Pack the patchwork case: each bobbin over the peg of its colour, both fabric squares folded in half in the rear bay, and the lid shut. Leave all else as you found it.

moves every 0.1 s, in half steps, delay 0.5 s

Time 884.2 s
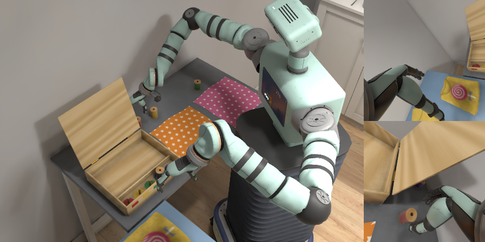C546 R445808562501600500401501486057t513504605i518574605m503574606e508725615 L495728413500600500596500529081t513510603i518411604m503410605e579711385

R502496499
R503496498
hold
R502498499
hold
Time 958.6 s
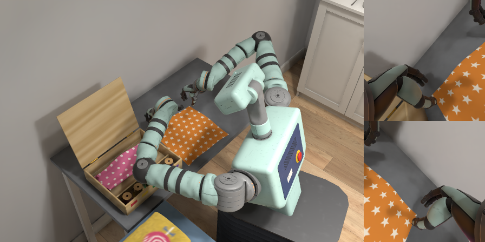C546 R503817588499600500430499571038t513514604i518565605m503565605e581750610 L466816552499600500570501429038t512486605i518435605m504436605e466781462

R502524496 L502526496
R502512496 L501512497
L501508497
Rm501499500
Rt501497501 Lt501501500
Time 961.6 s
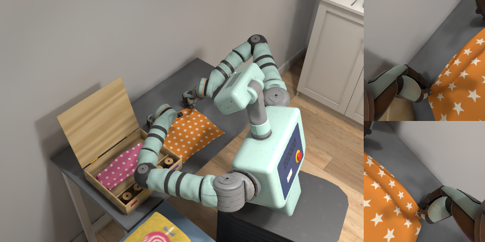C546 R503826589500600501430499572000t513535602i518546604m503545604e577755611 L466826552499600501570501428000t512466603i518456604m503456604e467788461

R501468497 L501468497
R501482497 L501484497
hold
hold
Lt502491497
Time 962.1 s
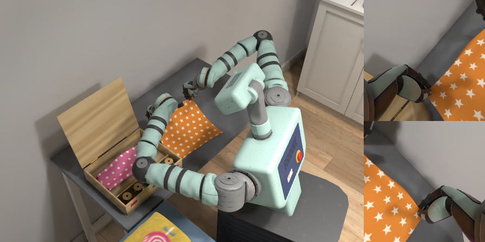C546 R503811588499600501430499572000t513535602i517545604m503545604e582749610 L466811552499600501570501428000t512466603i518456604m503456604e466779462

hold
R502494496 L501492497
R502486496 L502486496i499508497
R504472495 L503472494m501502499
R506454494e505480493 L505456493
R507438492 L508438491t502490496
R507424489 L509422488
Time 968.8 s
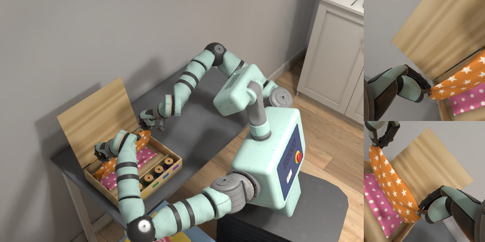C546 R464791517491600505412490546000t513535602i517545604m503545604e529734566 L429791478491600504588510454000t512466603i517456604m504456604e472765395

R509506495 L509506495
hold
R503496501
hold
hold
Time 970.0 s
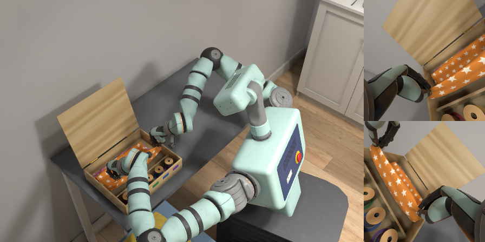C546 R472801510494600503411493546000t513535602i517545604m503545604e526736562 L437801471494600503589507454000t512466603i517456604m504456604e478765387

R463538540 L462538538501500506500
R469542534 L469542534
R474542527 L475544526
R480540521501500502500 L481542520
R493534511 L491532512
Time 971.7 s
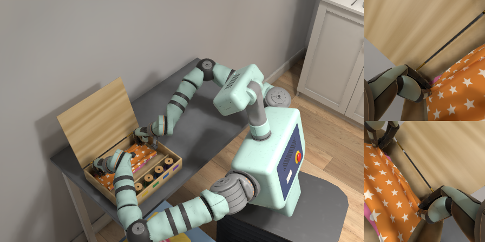C546 R452821528488599506412486546000t513535602i517545604m503545604e522756570 L417821489488599506588514454000t512466603i517456605m504456604e467785404

R505436504i500501500 L501420502
R520440519m500502500 L496406500
R537452536e534464536 L486398499
R548472555m500499500e542474550 L474398499501500502500
R554490570 L467400498
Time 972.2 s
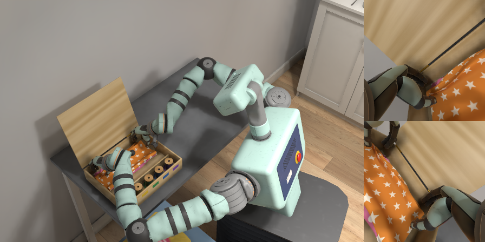C546 R453817527488599507412486545049t512508605i518571606m503568605e523753570 L417817489488599506588514454037t513486604i518436605m503436605e467783404

R545500583 L465402499501500502500
R534502587 L468400500502500503500
R528504581 L471400498
R526504570 L475398496
R522502550 L474398494500500504500
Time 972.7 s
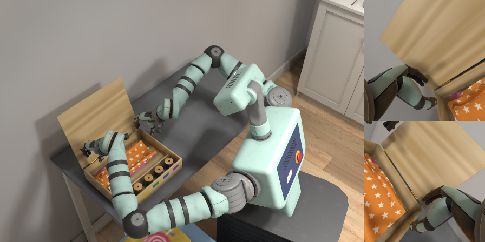C546 R461804537487599506412486545054t512506605i518572605m503573606e534744582 L412789488487599507588515454040t513487604i518435605m503435605e465770409

R514500529 L472400495
R507498512 L473406497502498503500
L477414497502498503500
L485436497
R503496501 L492460498
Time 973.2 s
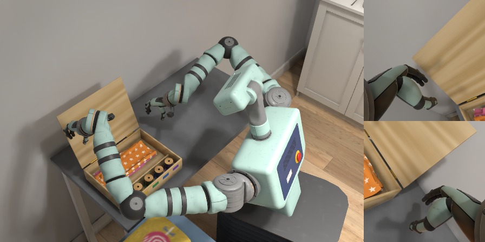C546 R468806557488599506412486545053t512506605i518572605m503573606e546746595 L404765488487599508588516454040t513487604i518435605m503435605e463761417

L499480498
hold
hold
hold
hold
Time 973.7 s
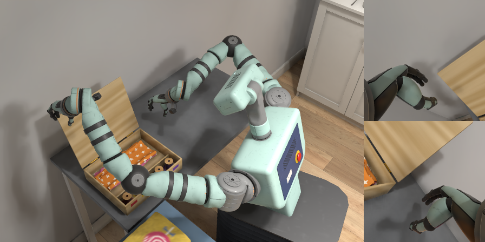C546 R470806561488599506412486545053t512506605i518572605m503573606e549747597 L397741487485599509587517455040t513487604i518435605m503435605e464747431

hold
R502496499
R501496497
hold
hold
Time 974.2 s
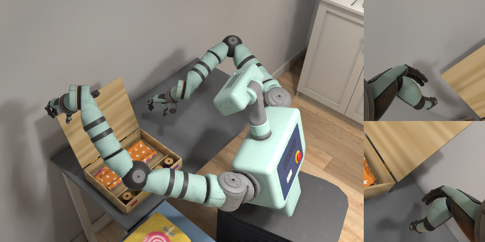C546 R470806561488599506412486546053t512506605i518572605m503573606e549747598 L396739487484598509587518455040t513487604i518435605m503435605e465746432

hold
R502498499 L502498499
R502500499e496500498 Le502498503
Re498496497 L503500501
R503498501
Re496494493 Le503492498
R503502501e497488490 Le507488496
Re498484489 Le509482495
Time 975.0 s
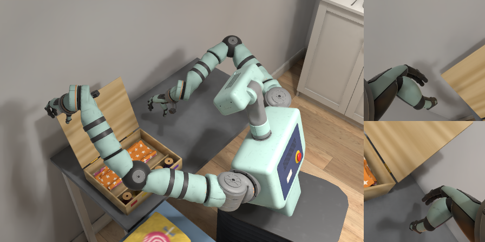C546 R469806561488599506412486546053t512506605i518572605m503573606e549746597 L395739487484598509587518455040t513487604i518435605m503435605e465746432

R503500498e497486488 Le508482493
Re496490489 Le510486497
Re497486488 Le510482497
Re498488489 L503502501e510482497
Re498492489 Le509484499
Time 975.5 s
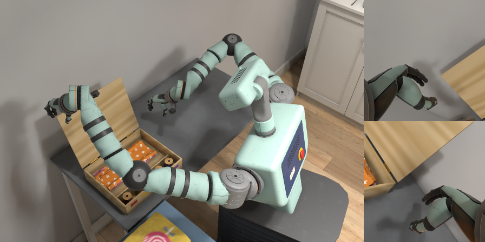C546 R469806561488599506412486546053t512506605i518572605m503573606e549742595 L396739487484598509587518455040t513487604i518435605m503435605e467742429

Re499488487 Le509480499
Re499488487 Le510480501
Re499488487 L503496498e510480501
R503496501e499488487 Le510480501
Re499490487 Le509482504
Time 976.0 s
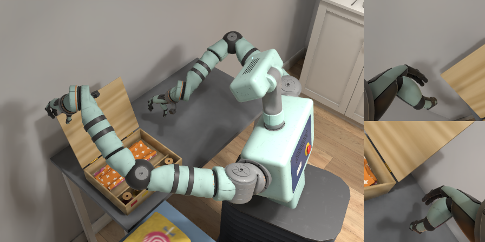C546 R469806561488599507412487546053t512506605i518572605m503573606e549738592 L396740487484598509587518455040t513487604i518435605m503435605e469736427

Re501490486 Le509480504
R502496499e500490484 L504496500e511478503
Re500488484 Le509478504
Re500488484 L504496500e510480506
Re501492486 Le508484507
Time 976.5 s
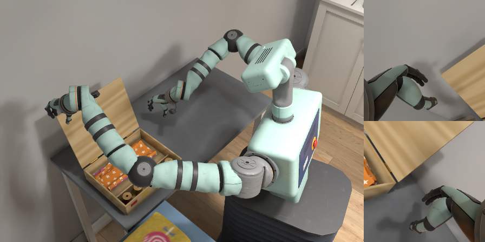C546 R469806561488599506412487546053t512506605i518572605m503573606e549734589 L396740487484598509587518455040t513487604i518435605m503435605e471731425

R503496501e501494490 L503494501e506486506
Re499498494 Le504492507
R503494501
R502494499
hold
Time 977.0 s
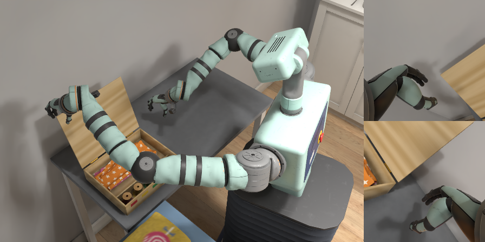C546 R469806561488599506412487546053t512506605i518572605m503573606e550730585 L396739487484598509587518455040t513487604i518435605m503435605e475724425

hold
hold
hold
B501499500
B508492500
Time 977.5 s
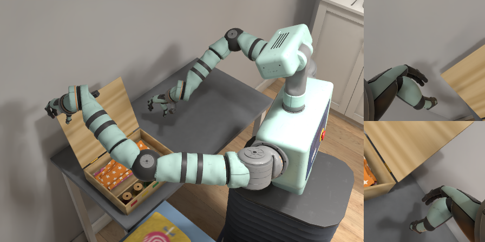C546 R469806561488599506412487545053t512506605i518572605m503573606e550729584 L396740487484598509587518455040t513487604i518435605m503435605e475723425

B518481500
L501498513498500501500 B527472500
R500504516 B532468500
B531469500
B524475500
B513486500
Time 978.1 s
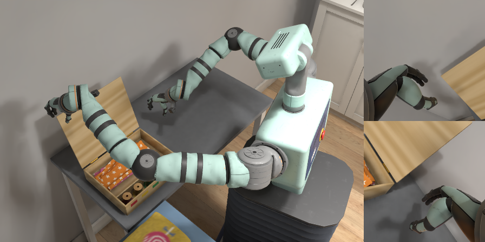C546 R469805562488599507412486545053t512506605i518572605m503573606e549729586 L395739488484598509587519455040t513487604i518435605m503435605e474723427

hold
hold
hold
hold
hold
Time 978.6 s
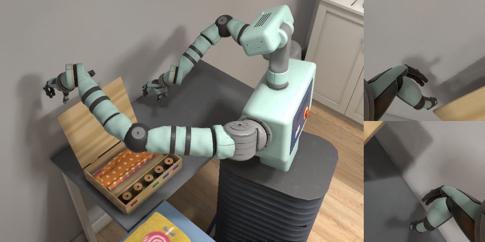C546 R461807587488599505412487546053t512506605i518572605m503573606e543729609 L387740514484598507587518455040t513487604i518435605m503435605e468723448

hold
hold
hold
hold
L503498498
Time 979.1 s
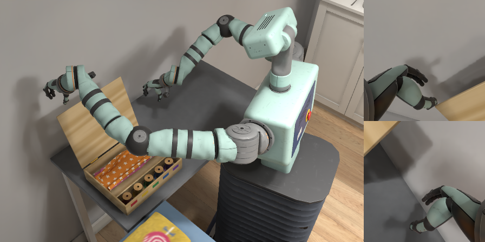C546 R462806585488599506412487545053t512506605i518572605m503573606e542729608 L388739511484598508587518455040t513487604i518435605m503435605e468723449

L504508500
L507520500
L511536496
L513548490
L512552489
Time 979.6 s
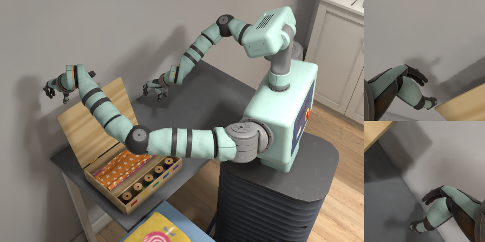C546 R462806584488599507412486545053t512506605i518572605m503573606e542729608 L388739511484598509587519455040t513487604i518435605m503435605e468723449

L513554490
L516554488
L521546484501500502500
L536520470503500505500
L554492453505500509500
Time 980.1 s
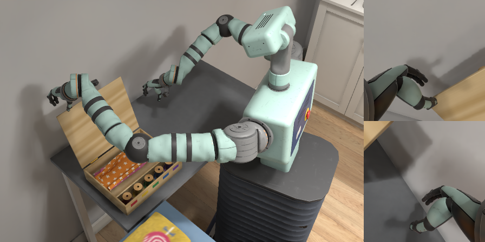C546 R462806585488599506412486546053t512506605i518572605m503573606e542729608 L390751509483598508587519455040t513487604i518435605m503435605e468730443

L567482443505500509500
L569482440505502509500
L567488441505502509500
L566496442505500509500
L566504442505500509500
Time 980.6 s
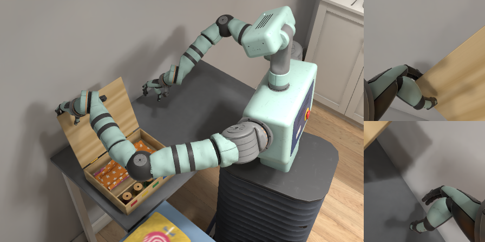C546 R462806585488599506412487545053t512506605i518572605m503573606e542729608 L396760504480598510587522456040t513487604i518435605m503435605e470735433

L566510442505500509500m500501500e558462428
L565520444505500509500
L563530445505500509500
L558540448505500509500
L554548453505500509500
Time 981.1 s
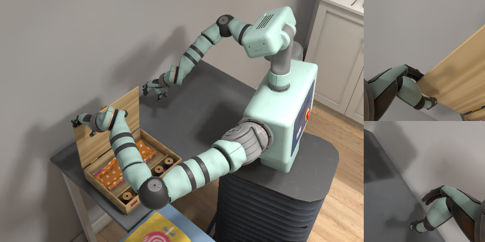C546 R462806585488599506412487545053t512506605i518572605m503573606e542729608 L416758486469594515583534457040t513487604i518435605m503434605e484731403

L550558458505500509500
L545562462505500509500
L543564466505500509500
L539568468506500510500
L533568474506500510500t500499500e508544486
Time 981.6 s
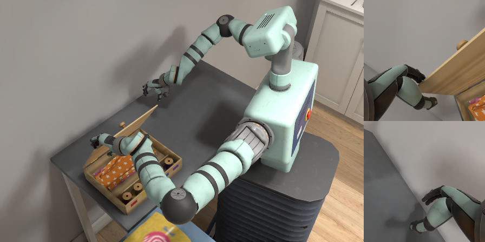C546 R462806585488599506412486546053t512506605i518572605m503573606e542729608 L430767473461590520580544459040t513487604i518435605m503435605e498721390

L526566478503500510500
L519562485502500508500
L515554489504500507500
L514548492503500505500t500498501
L510540494501500506500
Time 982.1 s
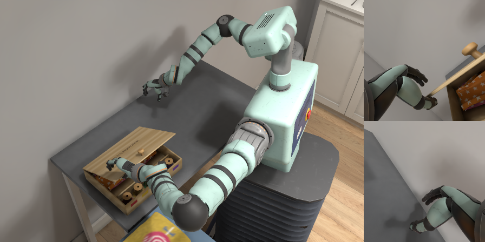C546 R462806585488599506412486545053t512506605i518572605m503573606e542729608 L442788462452584525575554462040t513488604i518435605m503435605e505723385

L511534491503500505500
L518526487502500503500t500498500e510520497
L526512481
L530498476499500498500
L525480479496500493500
